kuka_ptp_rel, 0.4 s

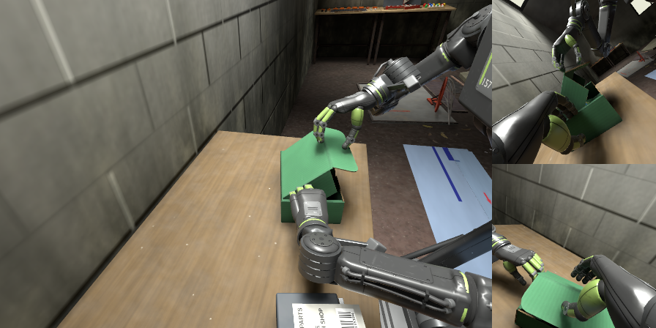R joints 38 22 -55 133 7 -90 68, 421 11 995, 26 34 -90, 95 7 30, 49, tips 15 15 124, 21 79 125, 4 79 126, -12 80 122, -28 81 109. L joints 30 38 -32 76 120 -71 -87, 470 144 872, 5 -60 -80, -6 79 -61, 39, tips 15 -21 125, 21 -75 126, 4 -75 125, -13 -73 122, -28 -75 109. Torso joints 444. Base. Camera 515 648 1356, 18 -81 -56, -98 -17 -6

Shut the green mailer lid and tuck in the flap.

R: PTP_REL {A1 -0.03, A2 -0.04, A3 -0.05, A4 0.01, A5 -0.07, A6 -0.03, A7 0.00}
R: GRIP(49.8)
L: PTP_REL {A1 -0.05, A2 -0.01, A3 0.01, A4 0.03, A5 0.00, A6 0.03, A7 -0.02}
L: GRIP(33.4)
L: SET_index({index_x 0.2, index_y 3.2, index_z -0.5})
L: SET_middle({middle_x 0.1, middle_y 2.8, middle_z 1.6})
